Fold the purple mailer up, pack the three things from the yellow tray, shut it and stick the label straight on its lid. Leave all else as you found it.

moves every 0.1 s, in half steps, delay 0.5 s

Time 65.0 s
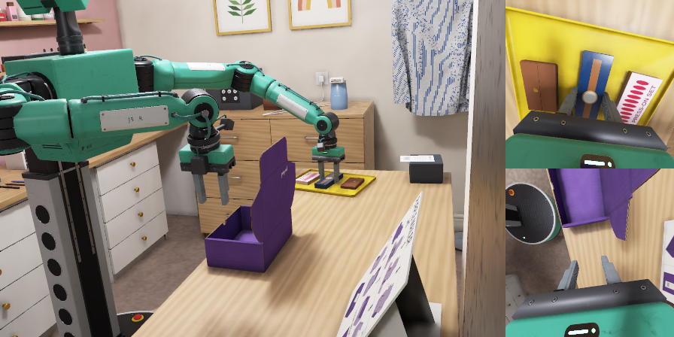C517 R472590505504599511593500464045e382534473 L560644677500600500417500556046e491547719

hold
L503504502
hold
L500498500
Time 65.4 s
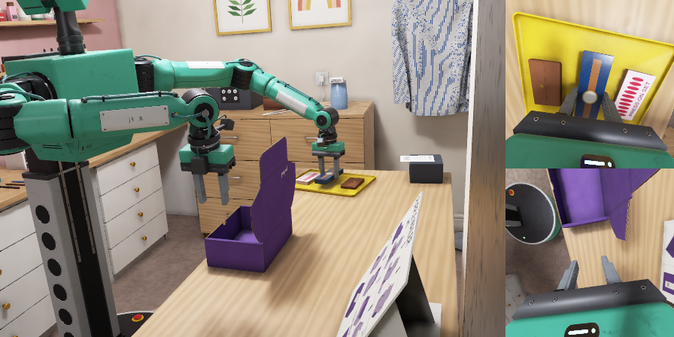C517 R472590505504599512593500464045e382534473 L560637677501600500417501555045e490543722

L492464487e496470512
L479428471
L459420450
L440440432501498503500
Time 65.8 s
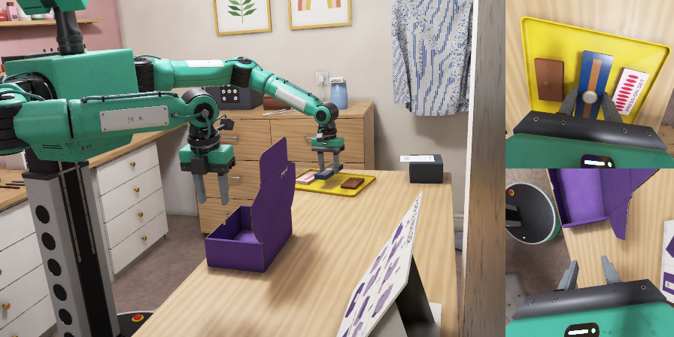C517 R472590504504599511593500464045e382534473 L561635677500600500417500556045e489543722

Re491502496 L424460409501496503500e500472500
L414474392501494503500e509476484
Re491494496 L415488383499492502500e518482466
L418500380499492502500e525492454
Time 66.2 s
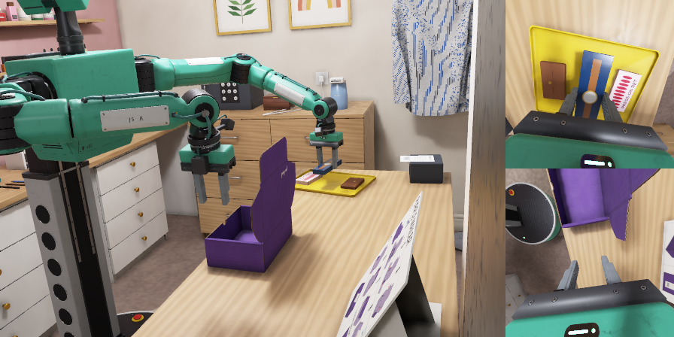C517 R472590505504599512593500464045e382534473 L557625673501600500417501556045e488537726

L422504378499490502500e530492438
L422506381501490503500e533496428
L424504377500490500500e534492412
L425504373500490500500
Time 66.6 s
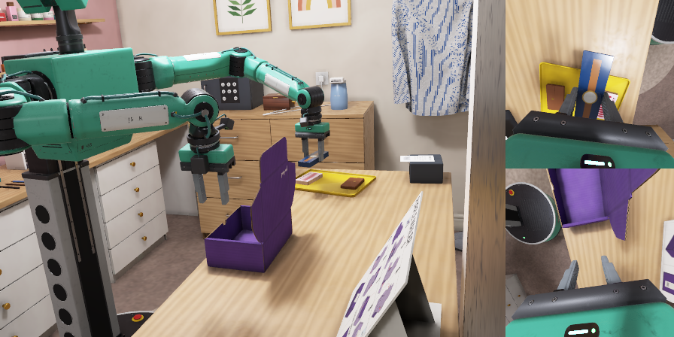C517 R472590504504599511593500464045e382534473 L541616653500600500415500553045e489533723

L426504371499490502500
L428502372499490502500e526500382
L433504376499490502500e519496377
L438502375499492502500e512498377
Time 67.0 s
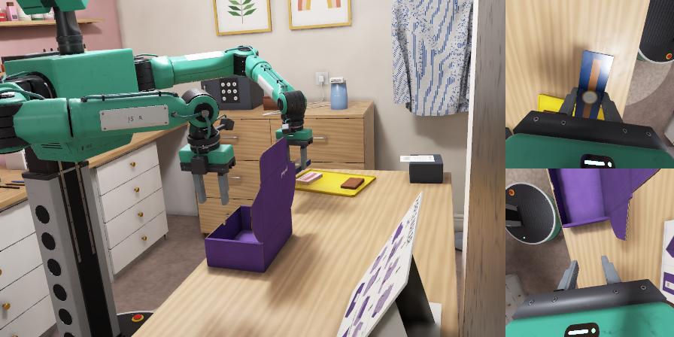C517 R472590505504599511593500464045e383533473 L523616627500600500411500547045e496532709

L443504378500494500500e504508374
L448504379e497508371
L455510379e487506372
L459516380e478512366
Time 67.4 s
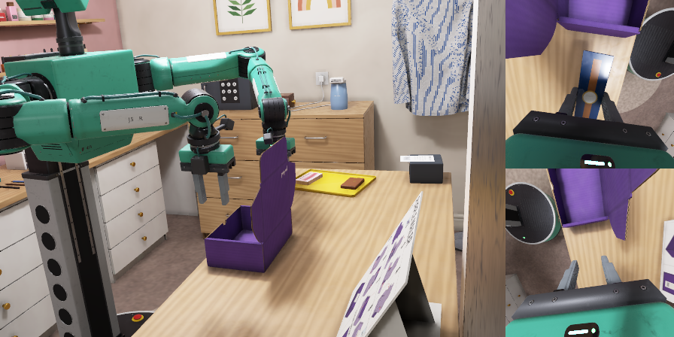C517 R472590505504599511593500464045e383533473 L508616600500600501408500540045e501532686

L468528398e475520385
L477540421e475530410
L489566453e478540436
L498590479e481550460
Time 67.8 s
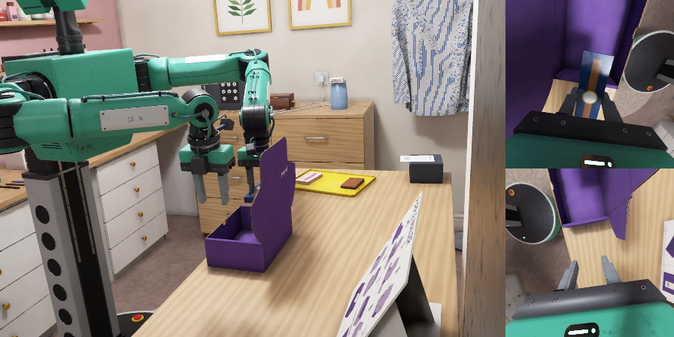C517 R472590504504599511593500464045e383533473 L495616574500600501407500536045e500535660

L503596492e483550471
L504588498e484546477
L503568499e487534484
L503544499e490520486
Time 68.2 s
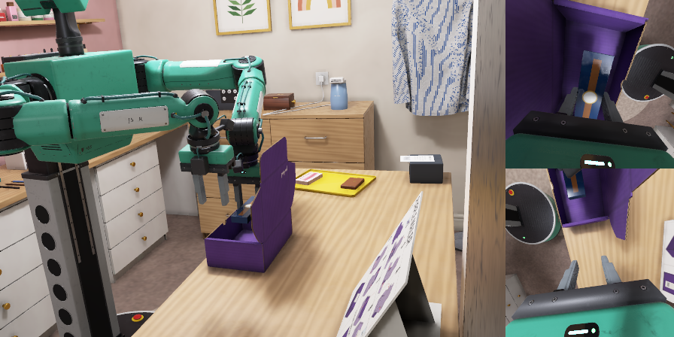C517 R472590504504599512593500464045e383534473 L488625553500600501407500536045e496541642

L502524501e494508488
L503510502
hold
hold
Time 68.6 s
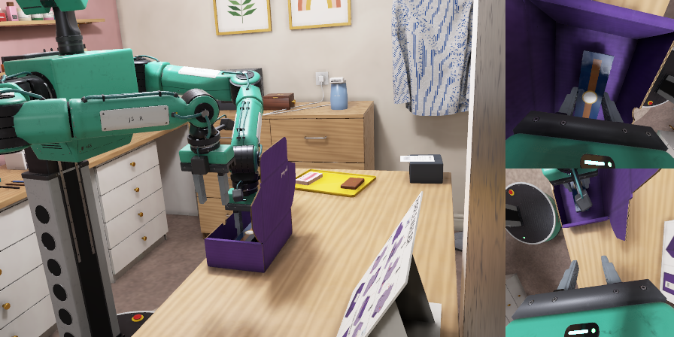C517 R472590505504599511593500464045e383533473 L488641552500600501407499536045e493552639

L503504499
hold
hold
hold
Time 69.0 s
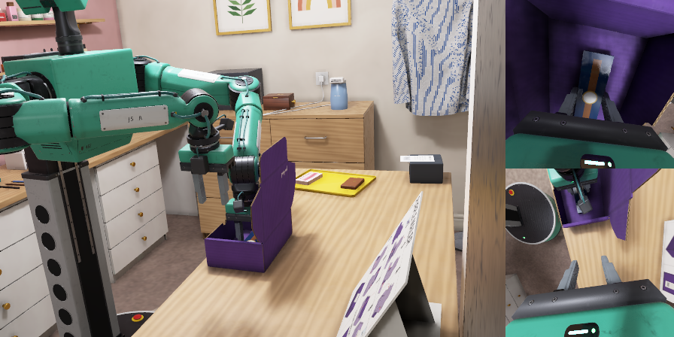C517 R472590505504599511593500464045e383533473 L488644552500600501407500536045e493553638

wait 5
L502504501500500500516
hold
hold
hold
L503476502
L504432505
L504404508
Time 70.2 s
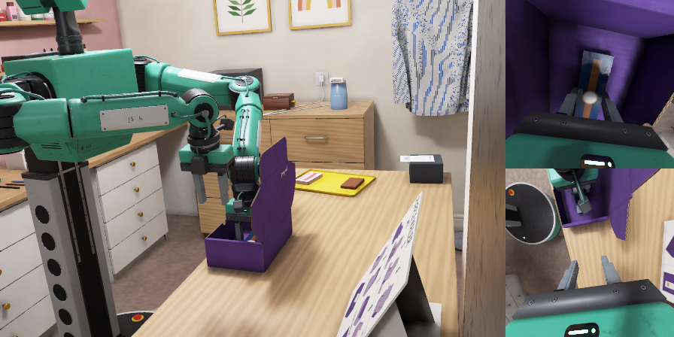C517 R472590504504599511593500464045e383533473 L488644552500600501407500536061e493553638

L505406511e511438515
L511422530499498502513e515442527
L520436560
L532452598502500501514
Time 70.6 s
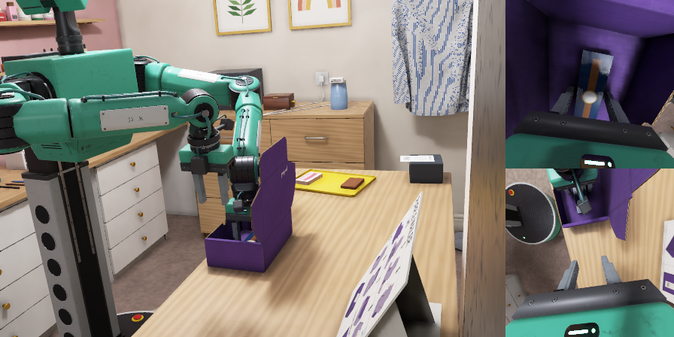C517 R472590504504599512593500464045e383533473 L488640552500600500407500536061e494549640

L546464627e522464612
L552486640e515474622
L554498637499504502500e506480621
L555506635500508500500
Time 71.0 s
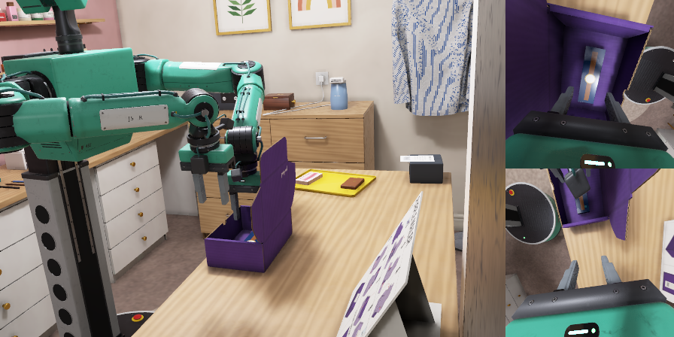C517 R472591504504599512593500464045e383535473 L489621557500600500407500536074e498538649

L557504636500510500500
L555506638502510501500
L557506639502512501500e473492613
L558506635502516501500e467486608
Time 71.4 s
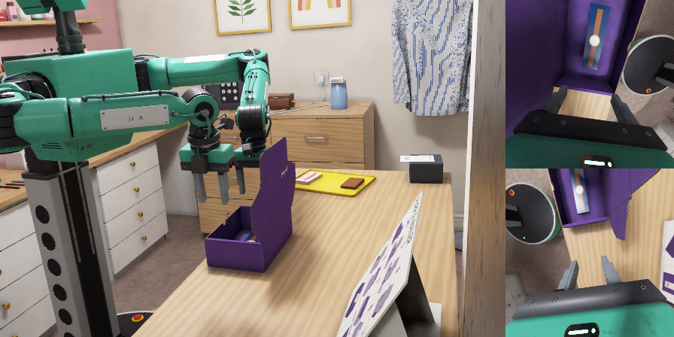C517 R472590505504599511593500464045e383533473 L498614583500600500407500536086e502533676

L559504633500516500500e461492602
L559504633500514500500e456498599
L557506632502514501500e456498584
L555508628502514501500e455500579
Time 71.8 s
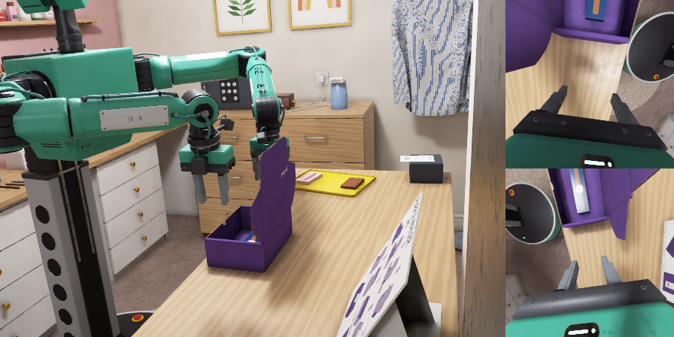C517 R472590505504599512593500464045e383533473 L510615612500600500410500543086e497532704

L555508621500512500500e455504569
L550508610501508498500e461502556
L548510606e464502545
L547512598500502500500e468498539
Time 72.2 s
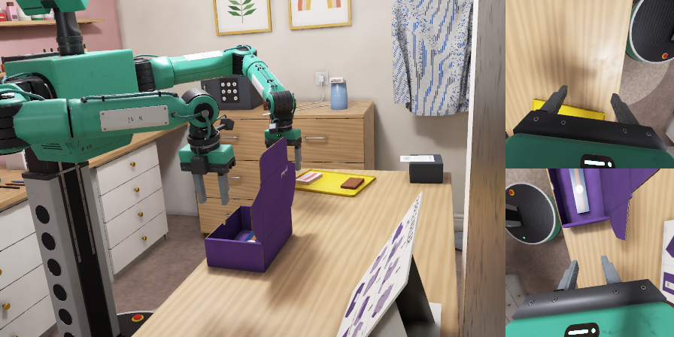C517 R472590505504599511593500464045e383533473 L523615643500600500416500554086e488532725

L544522588500502500500
L541532582
L538542575
L531538558
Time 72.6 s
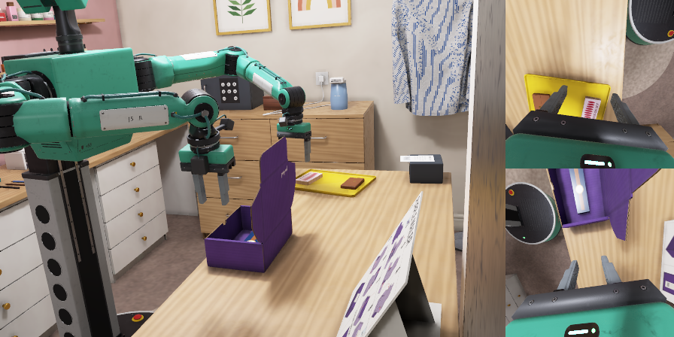C517 R472590505504599512593500464045e383533473 L532616665500600500419500559086e480533738

L518520527
hold
hold
hold
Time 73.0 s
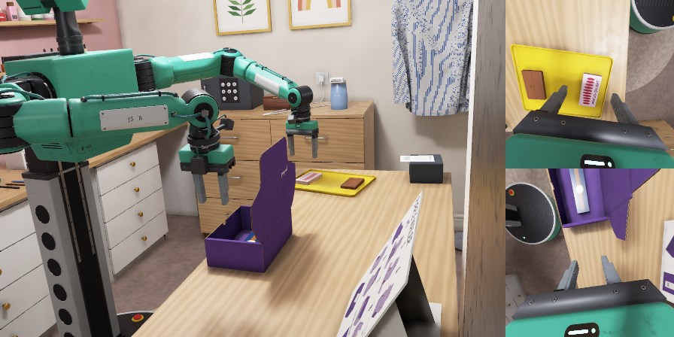C517 R472590505504599511593500464045e383533473 L541621685500600500420500560086e476535742

hold
L504546501500500500497
L506584502
L504592501e516516480
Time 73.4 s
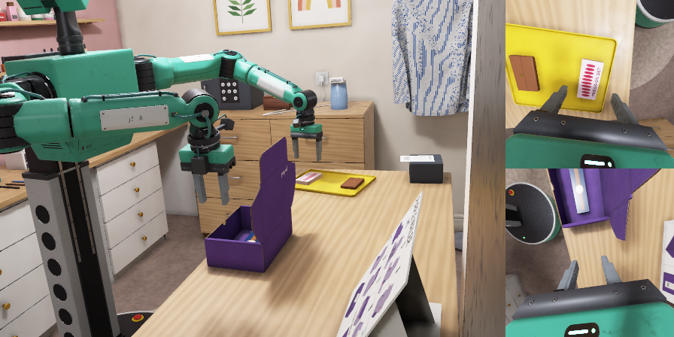C517 R472590504504599511593500464045e382533473 L543623689500600500420500560086e476536742

L504574501500500500497e516508480
L503554499e508506488
L502540501500500500497
L502524501
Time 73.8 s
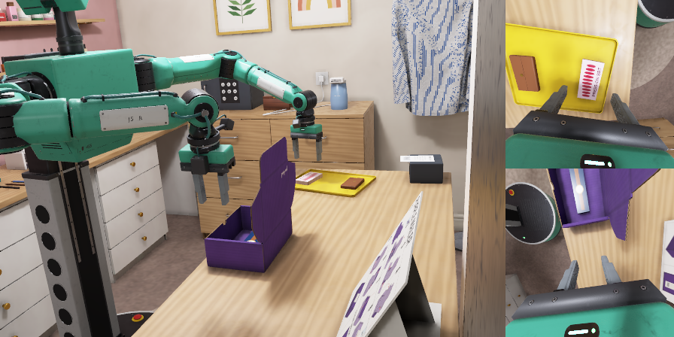C517 R472590505504599511593500464045e383533473 L543631689500600500420500560083e478538740

L503510502500500500497
hold
L503506502500500500497
hold
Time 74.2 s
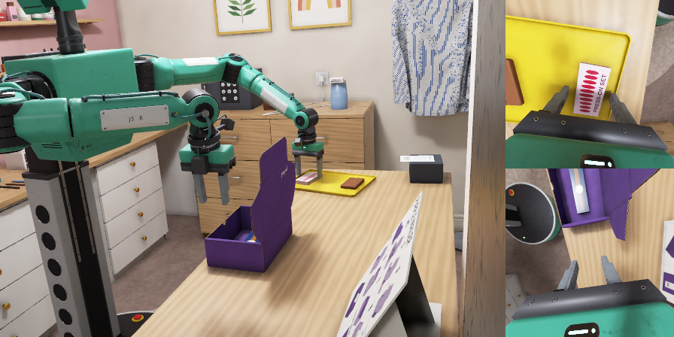C517 R472590504504599511593500464045e382533473 L543642689500600500420500560076e481541736

L503504499500500500497
L503504499
L503504499499500502497
hold
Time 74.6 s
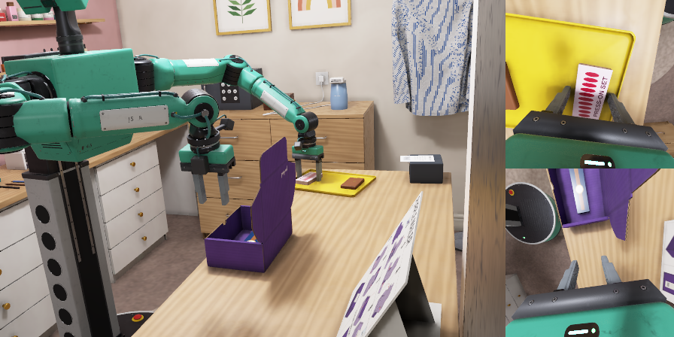C517 R472590505504599511593500464045e382533473 L543644689500600500420500560070e481541736

L502504501500500500497
hold
L503506502500500500497
L504506501
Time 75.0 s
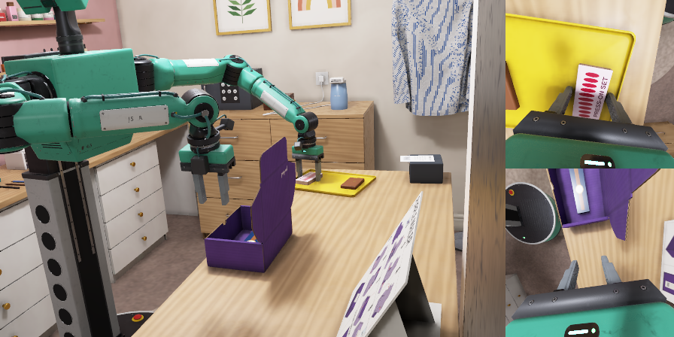C517 R472590504504599511593500464045e383533473 L543644689500600500420500560064e481542736

L503504499500500500497
L503504499
L503504502500500500497
hold
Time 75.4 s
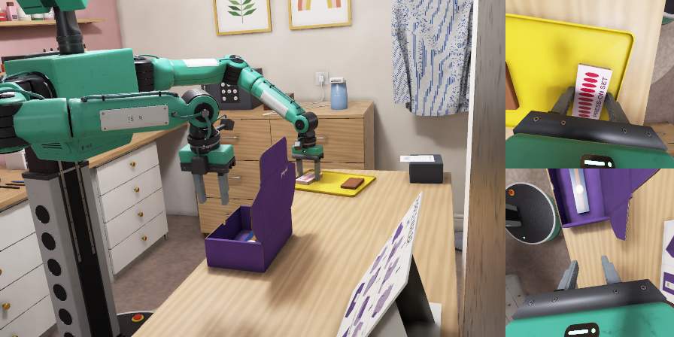C517 R472590505504599511593500464045e383533473 L543644689500600500420500560058e481542736

hold
hold
L503496499
L503480499
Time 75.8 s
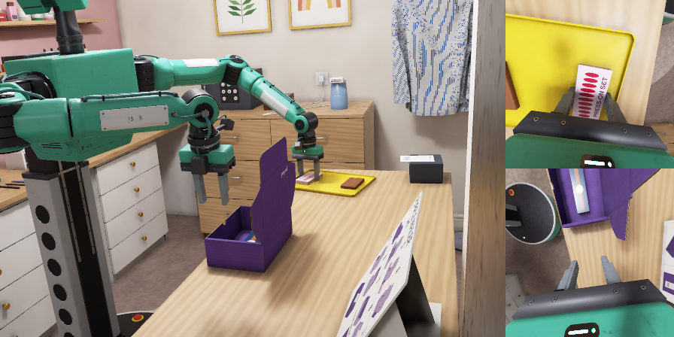C517 R472590505504599511593500464045e383533473 L543644689500600500420500560055e481542736

L502466501
L502462501
L503472499
L504490501
hold
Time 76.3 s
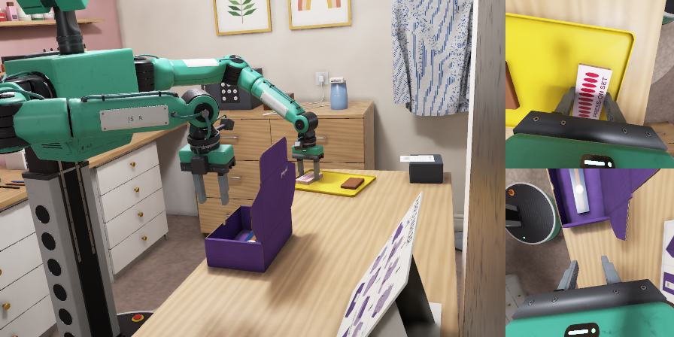C517 R472590505504599511593500464045e383533473 L543642689500600500420500560054e480541737

hold
hold
L495464487
L487426466
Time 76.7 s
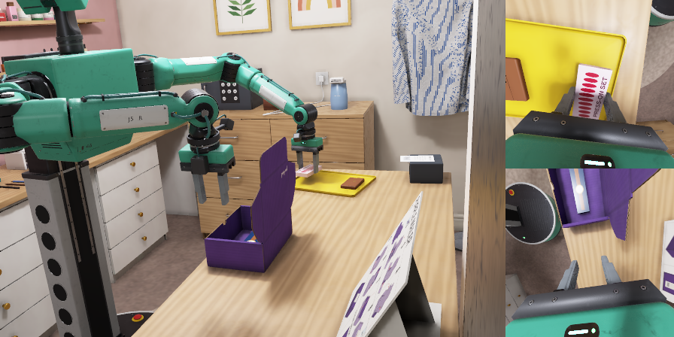C517 R472590505504599511593500464045e382533473 L543635689501600500420500560054e478539739

Re489500498 L474420443e494470508
Re489500498 L463438423499498502500e506474495
L454458398501494503500e520478475
L448474379501492503500
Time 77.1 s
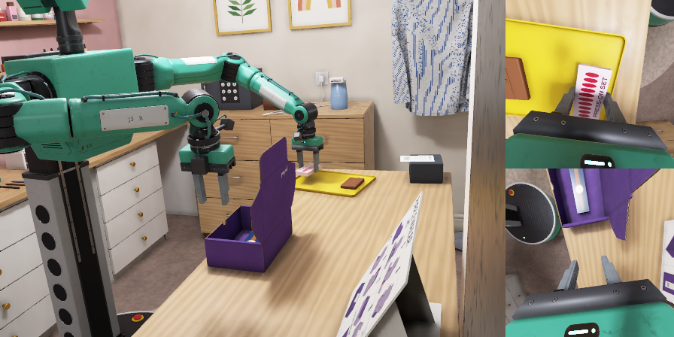C517 R472590505504599511593500464045e382533473 L543632688500600500420500560054e478538740

L446488368499492502500
L448498372499490502500
L448504372500490500500e549492422
L446504368500488500500e551488409
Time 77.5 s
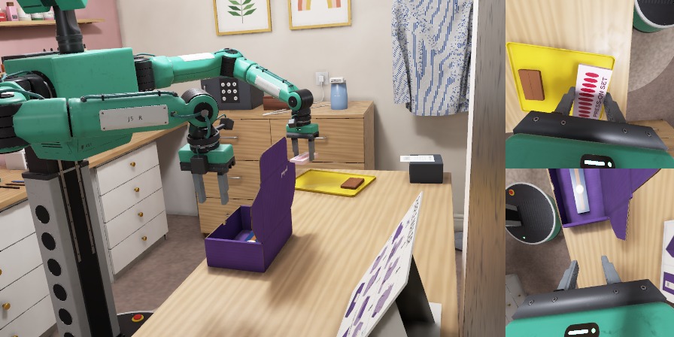C517 R472590504504599511593500464045e382534473 L536619675500600500419500559054e479533739

L447504369499488502500e549490398
L449504370499488502500e544494394
L448502367499488502500e540496386
L448502367500488500500e535498376
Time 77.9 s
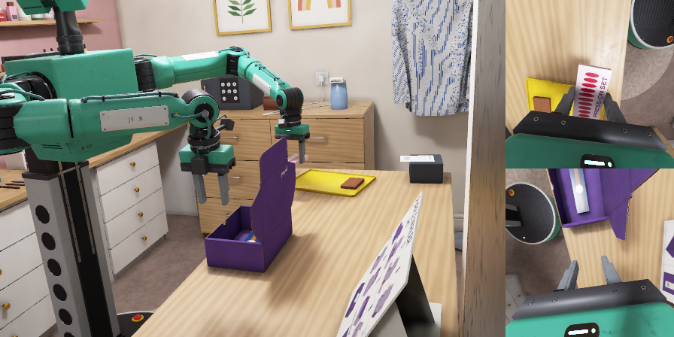C517 R472590505504599511593500464045e383533473 L523616644500600500415500553054e488533725

L450504371500488500500e527502370
L453504371499490502500e518500372
L454504376499492502500
L455502379498494499500
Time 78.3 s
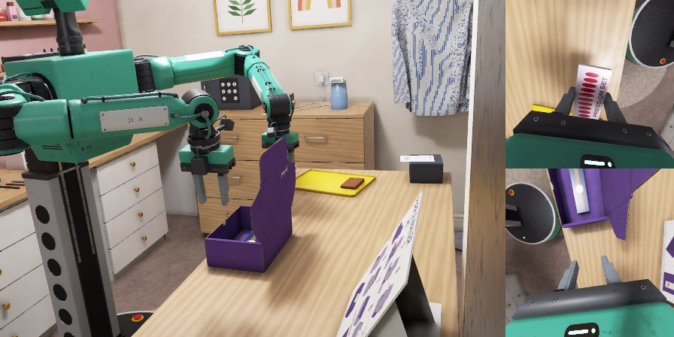C517 R472590505504599511593500464045e383534473 L512616616500600500411500545054e497532703

L457506383498496499500
L461510383e486508376
Re487500494 L465518386e479510376
L468532395e472520386
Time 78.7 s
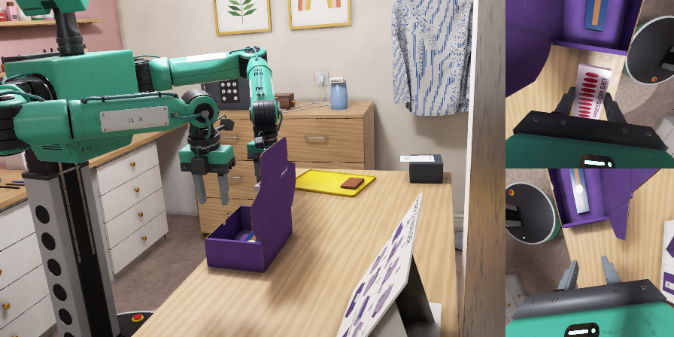C517 R472590504504599511593500464045e383534473 L502616591499600501408499538054e502533678

L480552428e475532417
L491570460e479540442
L500584486e485546463
L503578495
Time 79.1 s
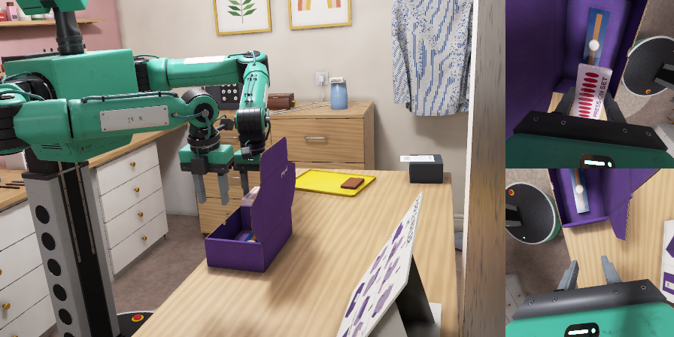C517 R472590505504599511593500464045e383534473 L493617566500600500407500536054e499536653

L501566498
L502544501
L503522499
hold
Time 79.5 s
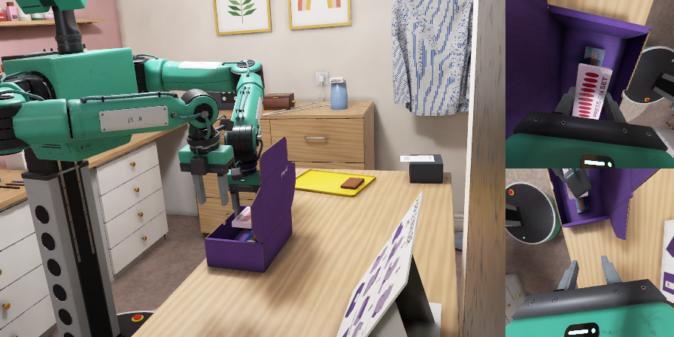C517 R472591504504599512593500464045e383534473 L488628553500600501407500536054e495544641

hold
L503504502
hold
hold
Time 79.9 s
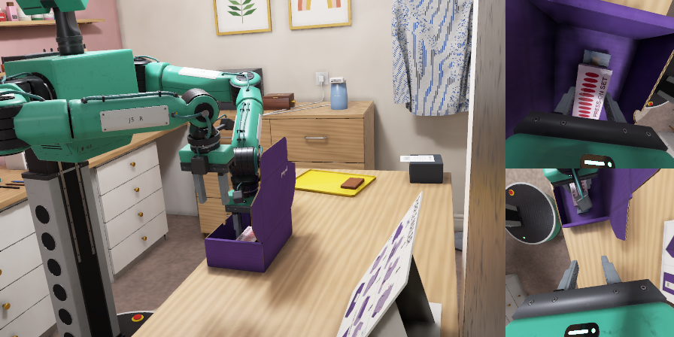C517 R472590504504599511593500464045e383534473 L488640552500600500407500536054e494550639

L502504501500500500516
hold
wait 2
L503478502
L504434505e507454500
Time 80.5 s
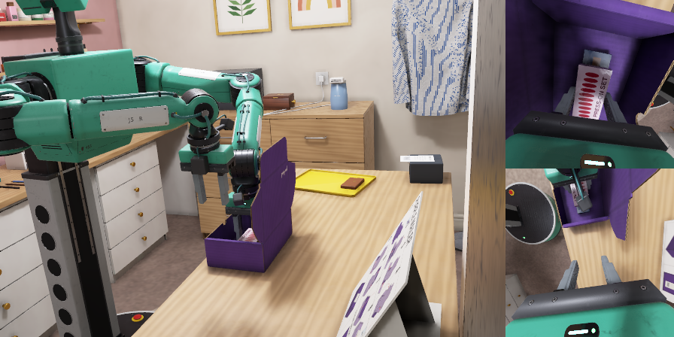C517 R472590505504599511593500464045e383534473 L488640552500600500407500536070e494550639

L505408511e511438515
L508416520e511444522
L516436550501500503513e517452546
L531448592e525454583
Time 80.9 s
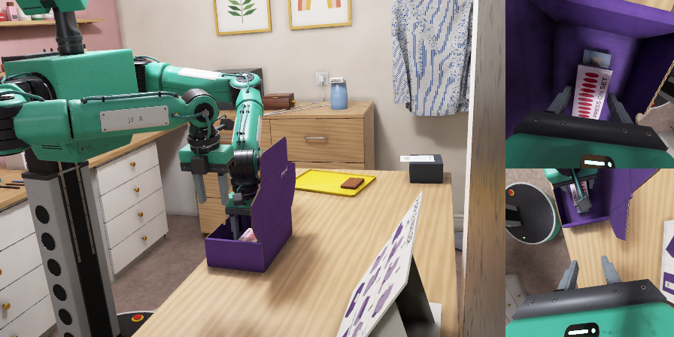C517 R472590504504599512593500464045e383534473 L488638552500600500407500536070e494550640

L544464623
L552480633
L558494630500502500500e509482618
L566502623e501486608
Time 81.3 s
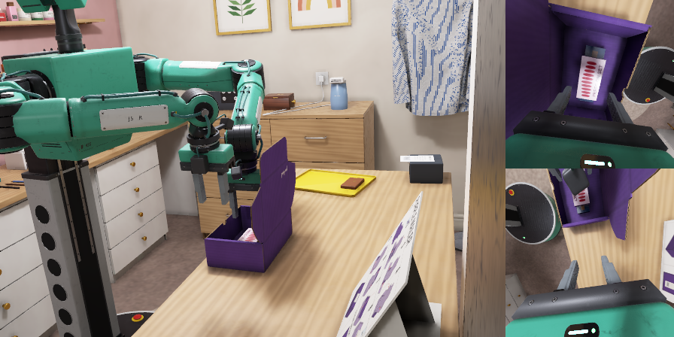C517 R472590504504599511593500464045e383533473 L489620557500600500407500536071e498538647

L573504616502504501500e494490603
L583506616502506501500e489492597
L592508617502508501500e485492589
Re489500495 L599506614500508500500e482500582
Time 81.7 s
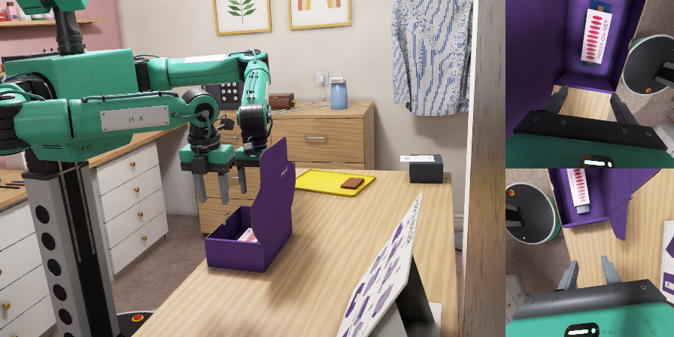C517 R472590505504599511593500464045e383534473 L500614584500600499407500537083e502533674

L601502606500510500500e482500568
L603504605501510498500e485494550
L605508602501508498500
L605506594500508500500
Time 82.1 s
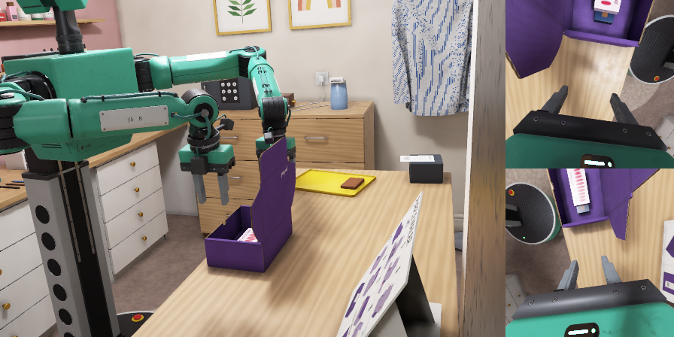C517 R472590505504599512593500464045e383534473 L516615608500600500409500541083e499532696

L603506590500508500500
L598506587501506498500e499502509
L592508578501504498500e501498498
L586508569e506500487
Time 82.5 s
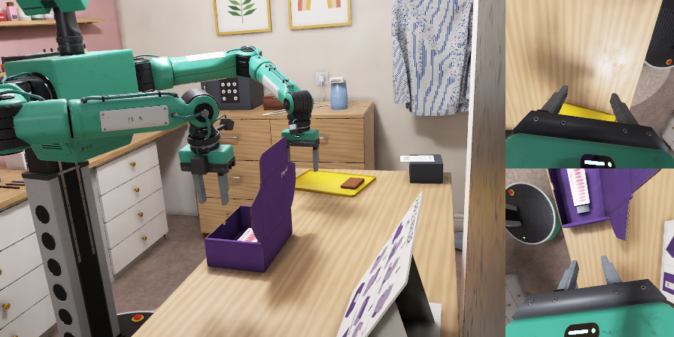C517 R472591505504599512593500464045e382534473 L537615631500600500411500546083e496533709

L582516564
L580522557
L574532551
L571540544
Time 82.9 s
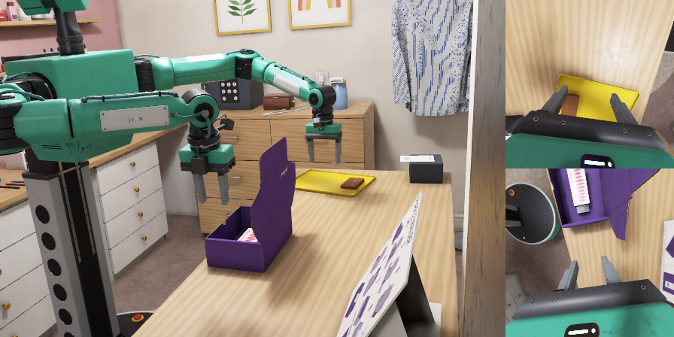C517 R472590505504599511593500464045e382533473 L559616651500600500414500551083e495535712

L557536530
L531522512
L511508502
hold
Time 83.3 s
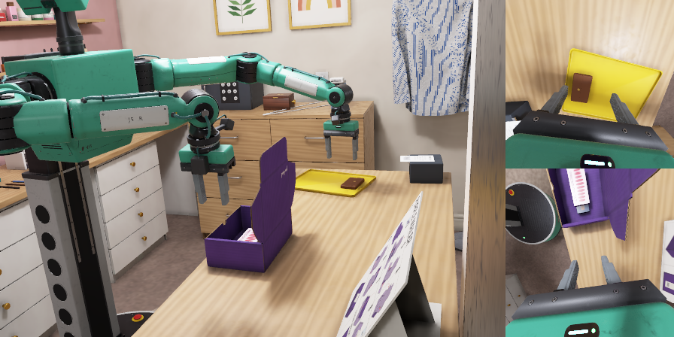C517 R472590505504599511593500464045e382534473 L573619662499600500414500551083e497540706

hold
hold
L506506499
L506506499
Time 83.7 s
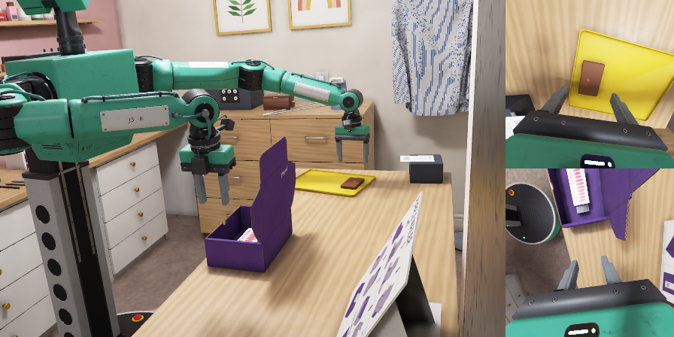C517 R472590504504599512593500464045e382534473 L580623666500600500414500551083e498544699

hold
hold
L500544500500502500497
L497582501e502526487
